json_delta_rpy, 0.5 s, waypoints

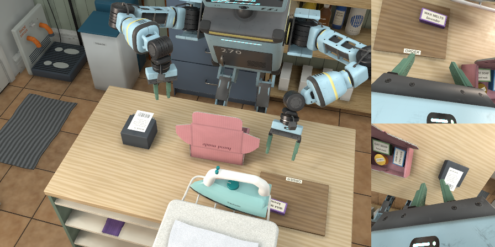R 528 -236 252, 14 1 -99, 53 -85 7, 34. L 578 240 101, 56 -6 -82, -8 -100 1, 88. Base. Camera 1638 224 1363, -65 -22 -73, -28 96 -4

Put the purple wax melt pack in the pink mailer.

{"right": {"position": {"x": 0.5, "y": -0.3, "z": 0.6}}, "left": {"position": {"x": 122.4, "y": 11.5, "z": -24.1}, "rotation": {"roll": -0.4, "pitch": -8.5, "yaw": -3.0}}}
